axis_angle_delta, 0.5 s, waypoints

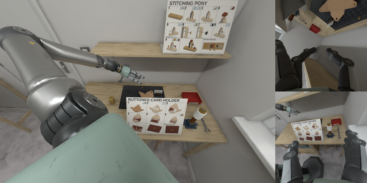R 402 -247 459, 46 76 -46, 80 -58 -16, 126, tips 0 -75 145, 23 74 147, 0 74 147, -23 74 147. L 494 490 301, 70 -45 -55, 32 89 -33, 26, tips 0 23 145, 23 -101 130, 0 -21 146, -23 -101 130. Base. Head 48 47. Camera 105 60 755, 46 51 -73, 74 -67 0

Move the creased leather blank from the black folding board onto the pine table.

right position: 0.0 0.0 0.0; rotation: 0.42 -0.91 -0.02 0.1
left position: 1.2 1.1 -6.9; rotation: -0.62 0.51 0.59 36.6; gripper: 2.6; thumb: 0.0 0.0 0.0; index: 0.0 -0.2 -0.1; middle: 0.0 0.0 0.0; ring: 0.0 -0.2 -0.1
base: 0.0 0.0 0.0
head: -0.1 0.0
